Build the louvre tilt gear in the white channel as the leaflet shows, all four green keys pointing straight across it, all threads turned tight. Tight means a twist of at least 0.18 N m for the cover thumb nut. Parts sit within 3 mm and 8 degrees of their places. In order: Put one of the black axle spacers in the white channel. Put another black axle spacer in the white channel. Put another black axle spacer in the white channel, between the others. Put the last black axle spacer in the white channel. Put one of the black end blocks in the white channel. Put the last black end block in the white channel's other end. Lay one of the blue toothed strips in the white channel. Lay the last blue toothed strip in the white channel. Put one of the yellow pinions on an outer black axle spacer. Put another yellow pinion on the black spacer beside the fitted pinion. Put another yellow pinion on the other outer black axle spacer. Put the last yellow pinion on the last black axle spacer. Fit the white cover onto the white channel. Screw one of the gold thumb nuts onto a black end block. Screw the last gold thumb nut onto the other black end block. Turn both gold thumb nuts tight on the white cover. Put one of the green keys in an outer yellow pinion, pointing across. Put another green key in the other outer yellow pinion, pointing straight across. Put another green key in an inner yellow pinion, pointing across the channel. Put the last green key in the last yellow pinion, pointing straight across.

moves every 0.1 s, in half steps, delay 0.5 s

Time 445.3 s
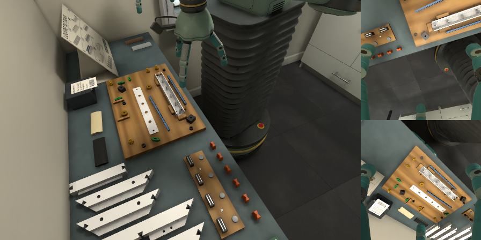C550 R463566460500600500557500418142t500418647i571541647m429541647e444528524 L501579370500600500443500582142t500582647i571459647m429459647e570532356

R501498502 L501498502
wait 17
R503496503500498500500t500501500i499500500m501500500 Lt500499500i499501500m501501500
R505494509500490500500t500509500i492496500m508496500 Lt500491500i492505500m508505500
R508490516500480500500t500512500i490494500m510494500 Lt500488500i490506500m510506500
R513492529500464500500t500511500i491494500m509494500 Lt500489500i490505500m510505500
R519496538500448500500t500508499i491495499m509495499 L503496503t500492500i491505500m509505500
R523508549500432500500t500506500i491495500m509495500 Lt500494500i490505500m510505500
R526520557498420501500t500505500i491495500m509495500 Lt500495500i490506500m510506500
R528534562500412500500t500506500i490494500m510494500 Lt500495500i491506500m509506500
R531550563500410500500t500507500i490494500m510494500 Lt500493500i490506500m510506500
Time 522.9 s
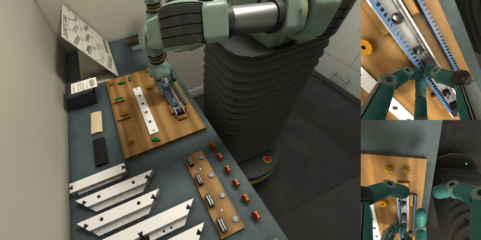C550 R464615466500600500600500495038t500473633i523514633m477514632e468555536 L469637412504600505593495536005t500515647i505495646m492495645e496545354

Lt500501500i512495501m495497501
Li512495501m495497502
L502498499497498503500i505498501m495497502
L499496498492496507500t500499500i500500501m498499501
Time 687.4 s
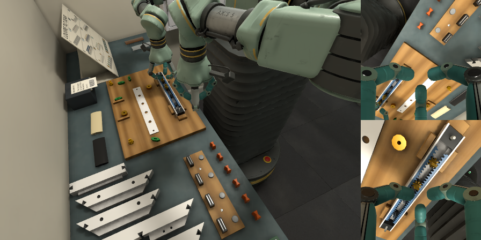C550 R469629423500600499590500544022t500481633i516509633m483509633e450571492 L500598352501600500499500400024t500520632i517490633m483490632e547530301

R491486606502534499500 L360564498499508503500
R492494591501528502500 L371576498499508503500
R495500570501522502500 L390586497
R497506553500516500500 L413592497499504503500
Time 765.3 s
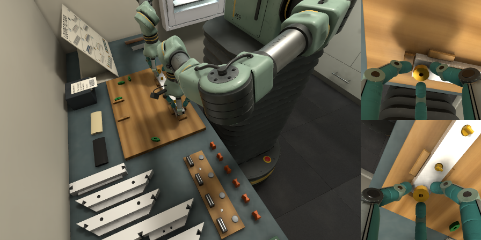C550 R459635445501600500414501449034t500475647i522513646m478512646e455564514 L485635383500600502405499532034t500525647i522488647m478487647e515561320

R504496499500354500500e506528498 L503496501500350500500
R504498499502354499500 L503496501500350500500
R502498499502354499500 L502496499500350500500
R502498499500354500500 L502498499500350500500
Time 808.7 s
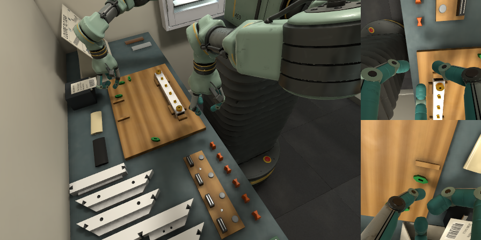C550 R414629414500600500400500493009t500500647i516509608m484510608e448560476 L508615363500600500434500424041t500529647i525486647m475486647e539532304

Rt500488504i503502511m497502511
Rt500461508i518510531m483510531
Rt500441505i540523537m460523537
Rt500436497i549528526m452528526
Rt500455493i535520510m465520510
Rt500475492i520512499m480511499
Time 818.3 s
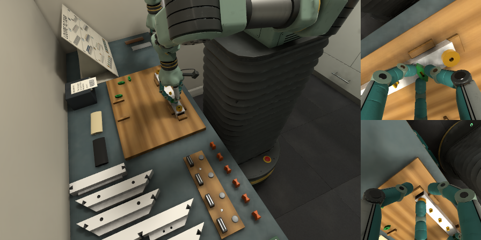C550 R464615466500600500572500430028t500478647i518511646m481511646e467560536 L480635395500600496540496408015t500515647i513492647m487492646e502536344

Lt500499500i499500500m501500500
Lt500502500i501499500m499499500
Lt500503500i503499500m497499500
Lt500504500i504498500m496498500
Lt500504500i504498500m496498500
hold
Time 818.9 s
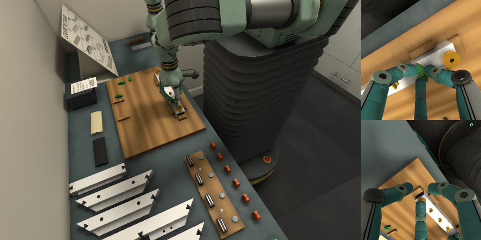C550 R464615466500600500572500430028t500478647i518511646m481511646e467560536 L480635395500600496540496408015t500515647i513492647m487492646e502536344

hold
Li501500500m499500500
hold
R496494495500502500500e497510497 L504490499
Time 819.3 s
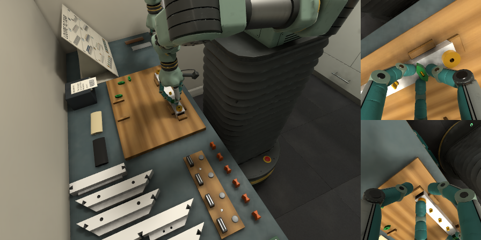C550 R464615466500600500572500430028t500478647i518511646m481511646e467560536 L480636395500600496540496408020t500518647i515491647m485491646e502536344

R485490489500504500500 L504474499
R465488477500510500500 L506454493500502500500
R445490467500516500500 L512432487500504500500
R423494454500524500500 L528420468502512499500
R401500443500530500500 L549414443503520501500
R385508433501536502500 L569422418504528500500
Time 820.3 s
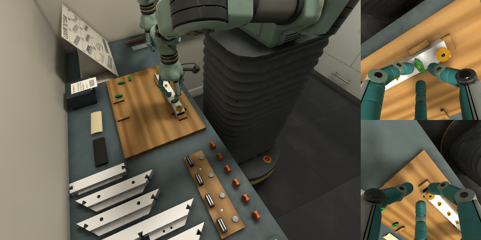C550 R456614462500600500566500425028t500478647i518511646m481511646e464561531 L481627393500600496537496407026t500521647i518489647m482489646e505529342

R394554440499534503500 L567492423502528499500
R416560453499526503500 L554500441502522499500
R437564464499520503500 L541506456499516498500
R459560477499512503500 L528508472
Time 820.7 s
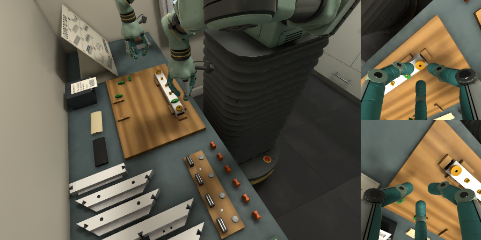C550 R439616452501600500552500415028t500478647i518511646m481511646e456563517 L491617381499600498524498403026t500521647i518489647m482489646e519522325

R478552487501508502500 L516504485
R490536495 L509500495500502500500
L504498499
R500506500
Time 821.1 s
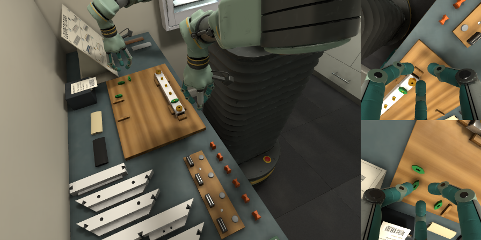C550 R420623441501600500534500406028t500478647i518511646m481511646e452568502 L503614367499600500507500400026t500521647i518489647m482489646e534523311

hold
hold
hold
hold
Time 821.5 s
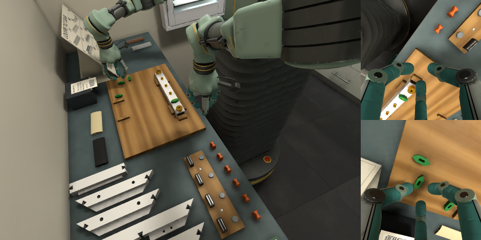C550 R413634437500600501527500404028t500478647i518511646m481511646e451573496 L508615362500600500502500400026t500521647i518489647m482489646e538525307

hold
hold
L501500502
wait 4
R503508501
R503518501
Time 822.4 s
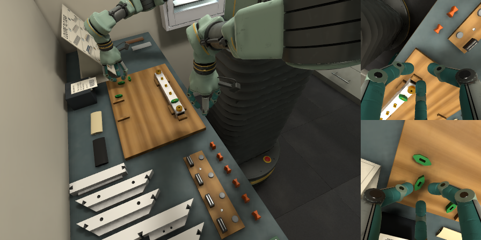C550 R413635437500600501527501404028t500478647i518511646m481511646e452574496 L508615362500600500502500400026t500521647i518489647m482489646e538525307

R503528501
R503528501
R503524501498502501500
R503518501
R503514501
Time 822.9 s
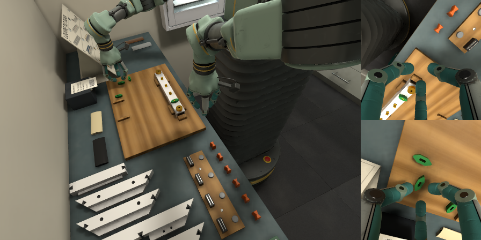C550 R412636437500600501527501404028t500478647i518511646m481511646e452574496 L507615362500600500502500400026t500521647i518489647m482489646e538525307

R501508502500500500500
hold
R502500499
hold
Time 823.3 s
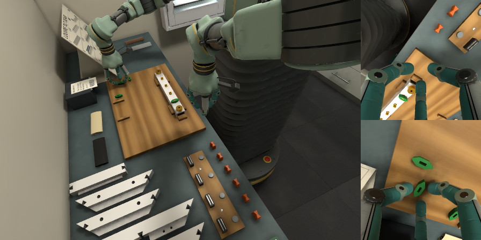C550 R413640437500600500526500403028t500478647i518511646m481511646e452577495 L507615362500600500502500400026t500521647i518489647m482489646e538525307

hold
R504500500t500506499i496498500m504498500
hold
R504500500t500505500m504498500
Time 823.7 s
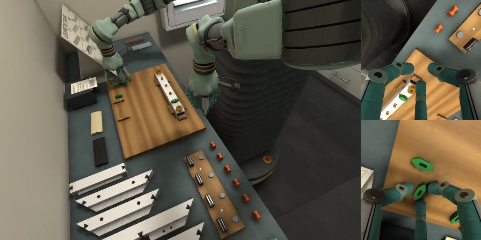C550 R412642437500600500526500403028t500478647i518511646m481511646e453578495 L507615362500600500502500400026t500521647i518489647m482489646e538525307

R503500501t500504500i496498500m504498500
Rt500504500i496498500m504498500
Rt500501500i496498500m504497500
Rt500502499i497498498m503498498
R503496501t500504498i495497497m505496497
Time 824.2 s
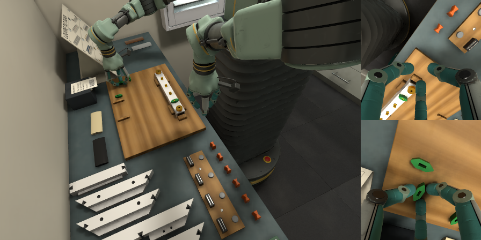C550 R413643437500600500526500403020t500483646i516509646m484509646e453578495 L507615362500600500502500400026t500521647i518489647m482489646e538525307

R504482500i496497497
R513466499
R533448498500498500500
R558440495500496500500i497497498
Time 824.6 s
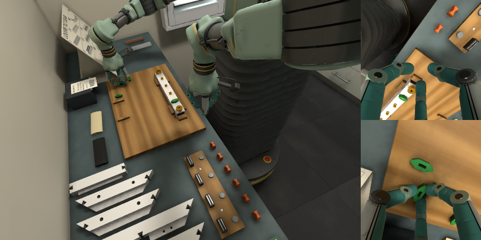C550 R413643437500600500526500403016t500485647i514508647m486508647e453578495 L507615362500600500502500400026t500521647i518489647m482489646e538525307

R593440492500492500500
R622448490500490500500
R647458487500488500500e503480531
R658468487500488500500e503486518
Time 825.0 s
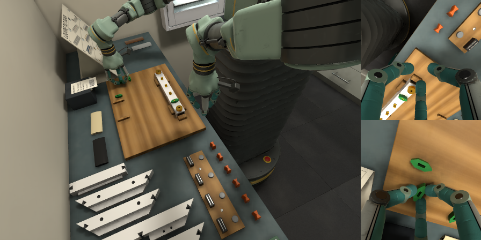C550 R413641437500600500526500403015t500484647i513508646m487508647e452577496 L507615362500600500502500400026t500521647i518489647m482489646e538525307

R653478487502490499500
R641486489501490497500
R621496491501492497500
R600500492499492498500
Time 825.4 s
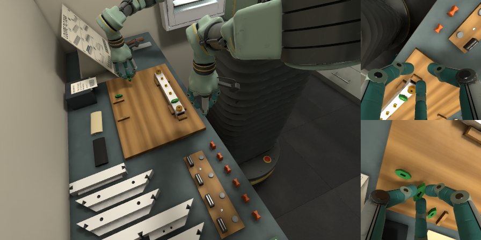C550 R428631436499600500530500405015t500484647i513508646m487508646e452572501 L507615362500600500502500400026t500521647i518489647m482489646e538525307

R576504492
R554508496
R533506498 L503496501
hold
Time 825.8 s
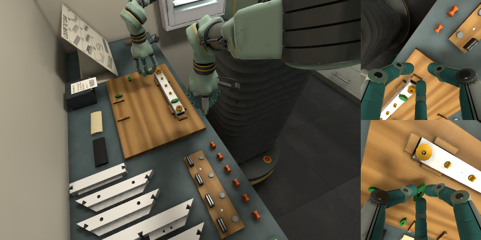C550 R451628434499600500535500406015t500484647i513508646m487508646e453570504 L507615362500600500502500400026t500521647i518489647m482489646e538525307

hold
hold
Ri498496499m503496498
hold
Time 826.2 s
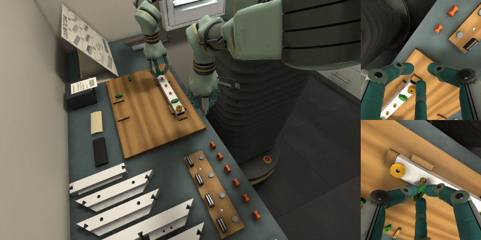C550 R463629433499600500538500407015t500484647i513508646m487508646e452570502 L507615362500600500502500400026t500521647i518489647m482489646e538525307

hold
hold
R501498502
hold
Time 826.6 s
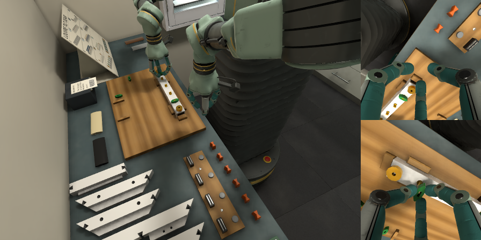C550 R464630433500600500538500407015t500484647i513508646m487508646e452570502 L507615362500600500502500400026t500521647i518489647m482489646e538525307

hold
R503510501503500503500
R503518501506502504500
R504522500
R503518501
R503514501
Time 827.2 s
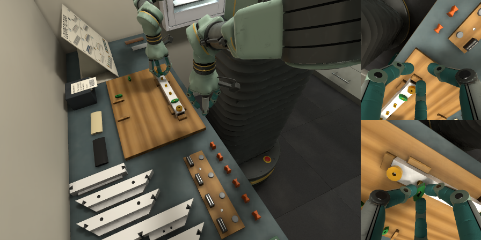C550 R464630433500600500538500407015t500484647i514507646m487507646e452570502 L507615362500600500502500400026t500521647i518489647m482489646e538525307

R503510501
R503510501
R503508501
R503506501
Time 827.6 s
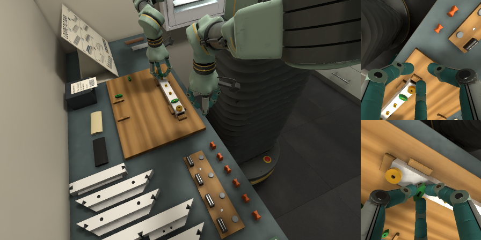C550 R464633433498600502537503407015t500484647i514507646m487507646e452571500 L507615362500600500502500400026t500521647i518489647m482489646e538525307

hold
hold
hold
Rt500503498i498498498m502497498
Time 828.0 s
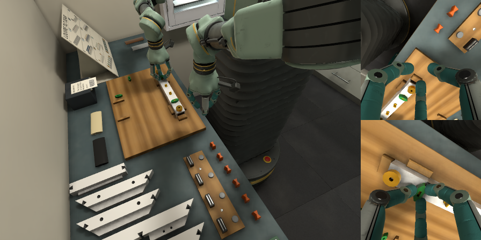C550 R464635433498600502537503407015t500484647i514507646m487507646e452573500 L507615362500600500502500400026t500521647i518489647m482489646e538525307

Rt500501499i499499499m501499499
Rt500499500i501500500m499500500
Rt500498500i502501500m498501500
Rt500497500i503502500m497502500
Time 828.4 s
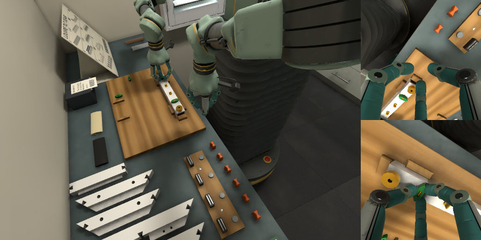C550 R464636433498600502537503407015t500484647i514507646m487507646e453573500 L507615362500600500502500400026t500521647i518489647m482489646e538525307

Rt500496500i504502500m496502500
Rt500496500i504502500m496502500
hold
R502494499i501501500
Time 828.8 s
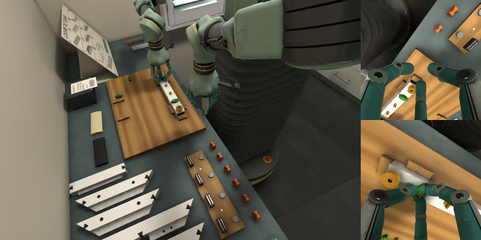C550 R464636433498600502537503407017t500483647i514508646m486508646e453574500 L507615362500600500502500400026t500521647i518489647m482489646e538525307

R502484499
R498472501500498500500
R483468506500480500500e499488509
R464470514500460500500e504498522
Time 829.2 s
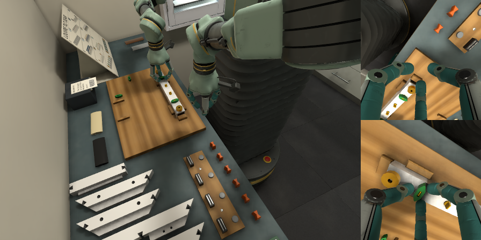C550 R464636433498600502537503407026t500479647i518510646m482510646e453574500 L507615362500600500502500400026t500521647i518489647m482489646e538525307

R439480521500434500500
R420486526499414498500
R404494530499398498500
R395498534499388498500
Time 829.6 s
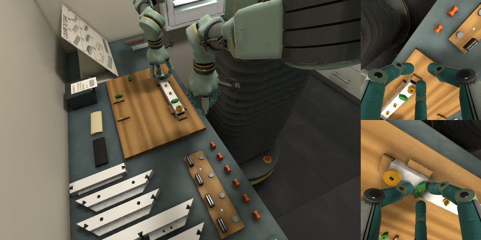C550 R464633433498600502538503407027t500478646i519510646m481510646e452572500 L507615362500600500502500400026t500521647i518489647m482489646e538525307

R393504534499384498500
R395506534499386498500
R405508532500396500500e510538498
R414508528500406500500
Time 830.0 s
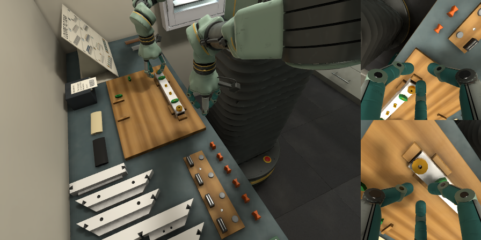C550 R454630436498600501568502426027t500478646i519510646m481511646e453572504 L507615362500600500502500400026t500521647i518489647m482489646e538525307

R430510524500422500500
R443510519500434500500
R458512514501450502500
R472514511501464502500
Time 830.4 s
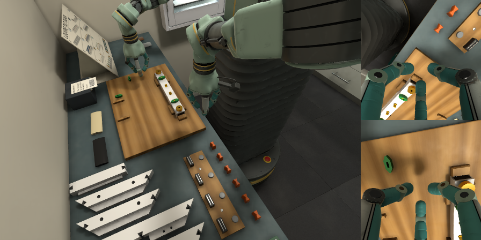C550 R439631440500600500596501472027t500478646i519510646m481511646e455577508 L507615362500600500502500400026t500521647i518489647m482489646e538525307

R483508506501478502500
R493504503
hold
hold
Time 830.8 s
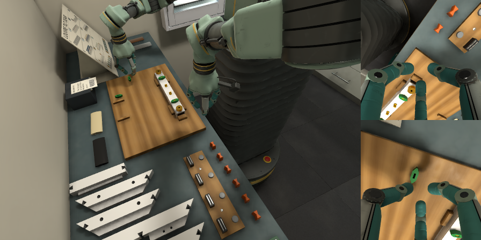C550 R425633444500600500598500522027t500478646i519510646m481510646e457581507 L507615362500600500502500400026t500521647i518489647m482489646e538525307

hold
hold
hold
hold
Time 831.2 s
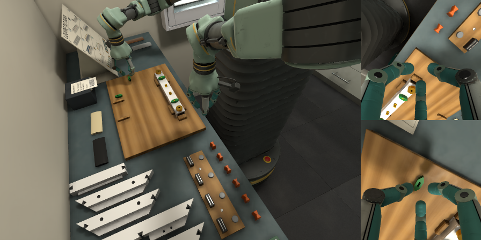C550 R422635445500600500594500534027t500478646i519510646m481510646e457583506 L507615362500600500502500400026t500521647i518489647m482489646e538525307

R504496499
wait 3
R502506499
R502518499
R502528499
R500530500
R500524500
R503520501
R503512501
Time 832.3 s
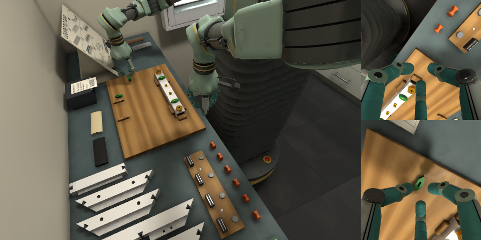C550 R422635445500600500594500534027t500478646i519510646m481510646e457583506 L507615362500600500502500400026t500521647i518489647m482489646e538525307

R503508501
hold
hold
hold
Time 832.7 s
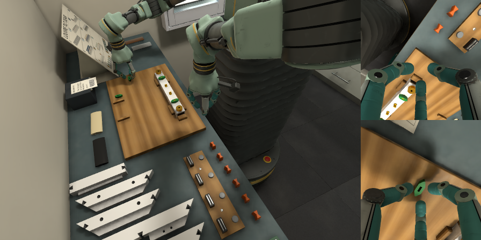C550 R422639445500600500594500534027t500478646i519510646m481510646e458586506 L507615362500600500502500400026t500521647i518489647m482489646e538525307

hold
R503500501t500505500i496498500m504498500
R503502501
Rt500505500
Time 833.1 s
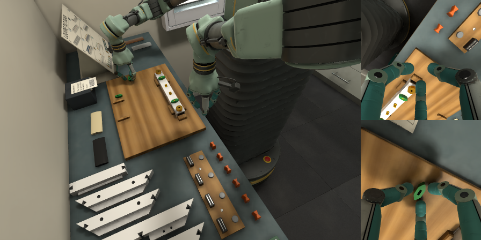C550 R422642445500600500594500534027t500478646i519510646m481510646e458588506 L507615362500600500502500400026t500521647i518489647m482489646e538525307

Rt500505500i496498500m504498500
Rt500505500m504498500
Rt500501500i496498500m504498500
Rt500502498i497498498m503498498
R502496499t500504498i495497497m505497497
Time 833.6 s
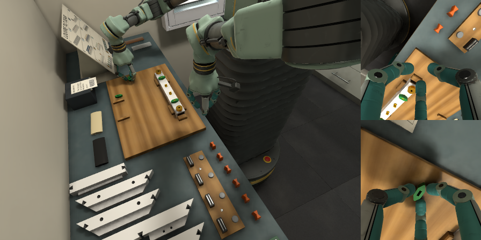C550 R422643445500600500594500534020t500482647i516509646m484509646e458588506 L507615362500600500502500400026t500521647i518489647m482489646e538525307

R504484499t500505498
R507470497500504500500t500505498m504497498
R522454490500518500500m503497498
R540448481500536500500i497497498
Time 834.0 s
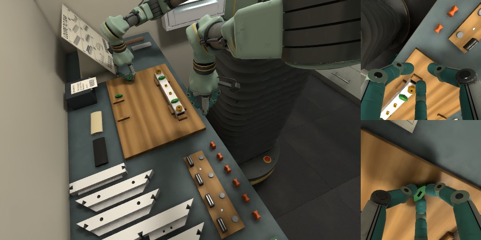C550 R422643445500600500594500534016t500484647i514508647m486508647e459588506 L507615362500600500502500400026t500521647i518489647m482489646e538525307

R566446466500560500500
R589450453500580500500
R610456441500600500500e475434480
R624464433499612498500e469412469
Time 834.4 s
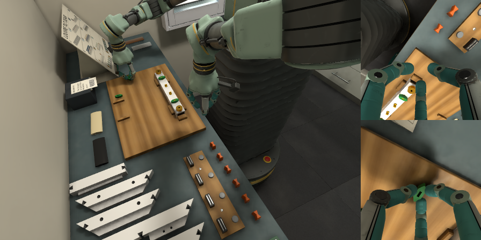C550 R422641445500600500594500534015t500485647i513508646m487508646e458587506 L507615362500600500502500400026t500521647i518489647m482489646e538525307

R629472434499618498500e470416454
R626482437499616498500e473432442
R615488441499606498500
R604494448499596498500
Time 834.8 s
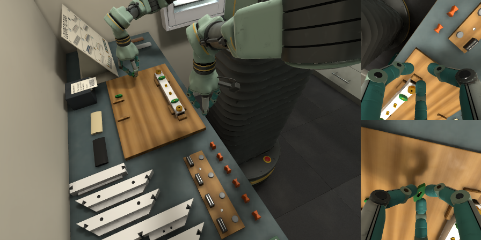C550 R431633441499600500600501507015t500485646i513508646m487508646e456581506 L507615362500600500502500400026t500521647i518489647m482489646e538525307

R588498456499582498500
R572502464499568498500
R554504473500550500500
R540506481500536500500
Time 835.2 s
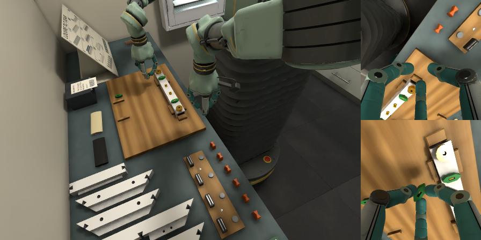C550 R450629430499600500586501449015t500485646i513508646m487508646e451568500 L507615362500600500502500400026t500521647i518489647m482489646e538525307

R524504489500522500500
hold
R506500500
hold
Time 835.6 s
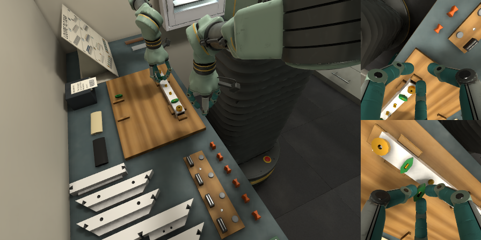C550 R465629422500600500553500415015t500485646i513508646m487508646e449563490 L507615362500600500502500400026t500521647i518489647m482489646e538525307

hold
hold
hold
hold
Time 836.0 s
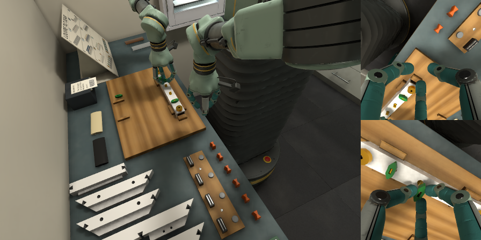C550 R470630420500600500538500407015t500485646i513508646m487508646e449562486 L507615362500600500502500400026t500521647i518489647m482489646e538525307

R501498502
Ri498496498m502496498
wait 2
R503510501503498501500
R503518501503498503500
R503522501
R503518501503500503500
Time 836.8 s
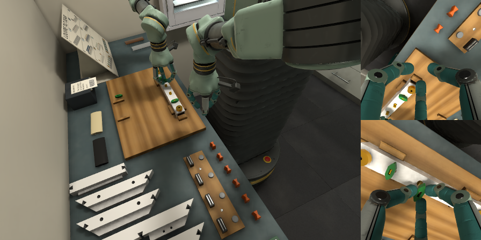C550 R470630420500600500538500407015t500485647i513508646m487508646e449562486 L507615362500600500502500400026t500521647i518489647m482489646e538525307

R503514501
R503510501
R503510501
R503508501
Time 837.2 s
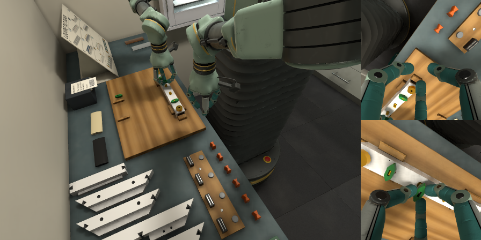C550 R470632420499600501539502408015t500485647i513507646m487508646e449563485 L507615362500600500502500400026t500521647i518489647m482489646e538525307

R503506501
hold
hold
hold
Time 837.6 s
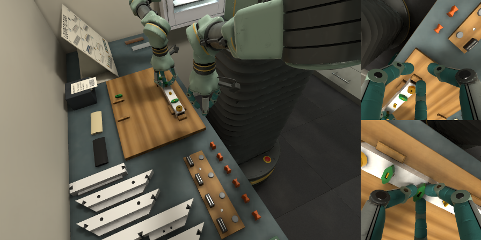C550 R470634420498600503539503408015t500485647i513507646m487508646e449565484 L507615362500600500502500400026t500521647i518489647m482489646e538525307

Rt500504498i498498499m502497499
Rt500501500i499499500m501499500
Rt500499500i501500500m499500500
Rt500498500i502501500m498501500
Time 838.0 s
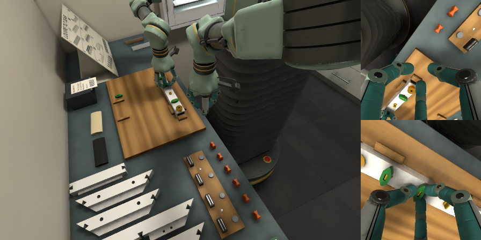C550 R470636420498600503538503408015t500485647i513507646m487508646e449566484 L507615362500600500502500400026t500521647i518489647m482489646e538525307

Rt500497500i503502500m497502500
Rt500497500i503502500m497502500
Rt500497500i502501500
Ri502501500m498501500
